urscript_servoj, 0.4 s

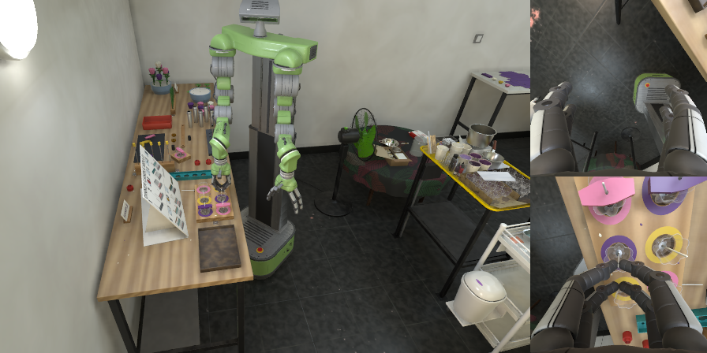R joints -39 -9 70 37 41 -121 131, 429 81 81, 0 -1 -100, 63 -78 1, 0, tips 18 -8 147, 18 8 147, -18 7 146, -18 -7 146. L joints 36 -25 81 53 55 -141 109, 397 429 143, 0 0 -100, 0 -100 0, 126, tips 18 74 147, 18 -74 147, -18 -74 147, -18 74 147. Torso joints 806. Base. Camera 1407 1015 1122, -67 -46 -58, -59 81 4
servoj([-0.6772, -0.1597, 1.2275, 0.6420, 0.7201, -2.1162, 2.2941]) # right
rq_move(255) # right
set_thumb([0.018, -0.008, 0.147]) # right
set_index([0.018, 0.008, 0.147]) # right
set_middle([-0.018, 0.007, 0.146]) # right
set_ring([-0.018, -0.007, 0.146]) # right
servoj([0.6309, -0.4295, 1.4129, 0.9328, 0.9553, -2.4635, 1.8963]) # left
rq_move(0) # left
set_thumb([0.018, 0.074, 0.147]) # left
set_index([0.018, -0.074, 0.147]) # left
set_middle([-0.018, -0.074, 0.147]) # left
set_ring([-0.018, 0.074, 0.147]) # left
set_torso([0.806])
set_base([0.000, 0.000, 0.0000])

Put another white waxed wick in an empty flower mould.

rq_move(243) # right
set_thumb([0.018, -0.011, 0.147]) # right
set_index([0.018, 0.011, 0.147]) # right
set_middle([-0.018, 0.011, 0.146]) # right
set_ring([-0.018, -0.011, 0.146]) # right
set_base([0.000, 0.000, 0.0001])
